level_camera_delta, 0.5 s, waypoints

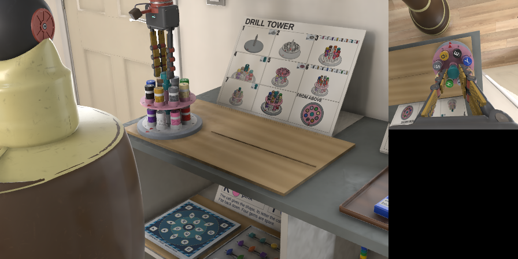R -98 370 1284, -1 100 -1, -62 0 79, 32. Base. Camera 550, -2 40 92, 100 5 0

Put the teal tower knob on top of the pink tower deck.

R501502502500627499490 B500500500
